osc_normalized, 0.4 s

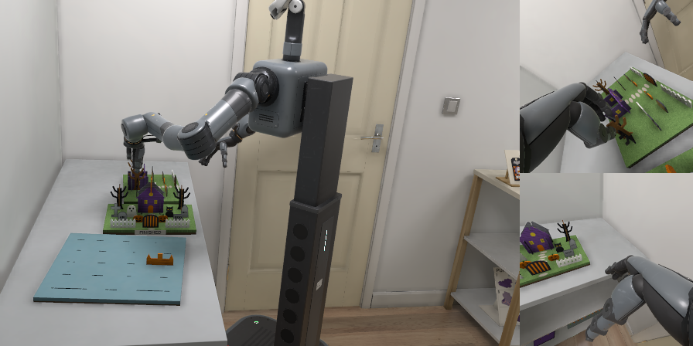R 431 -110 78, -10 52 -85, 99 2 -10, 96, tips 17 -13 122, 29 106 123, 6 107 125, -18 107 121. L 485 294 138, 8 -6 -100, -68 72 -10, 20, tips 16 -28 123, 25 -65 124, 6 -65 124, -13 -41 62. Base. Camera -810 1639 764, 47 -82 -32, -85 -52 9

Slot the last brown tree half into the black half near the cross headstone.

[0.000, 0.000, 0.000, 0.000, 0.000, 0.000, -1.00, 0.000, 0.000, 0.000, 0.000, 0.000, 0.000, 0.000, 0.000, 0.000, 0.000, 0.000, 0.000, 0.062, -0.054, 0.075, 0.000, 0.000, 0.000, 0.58, 0.006, -0.006, 0.006, 0.000, 0.000, 0.000, 0.000, 0.000, 0.000, 0.001, 0.004, 0.018, 0.000, 0.000, 0.000]
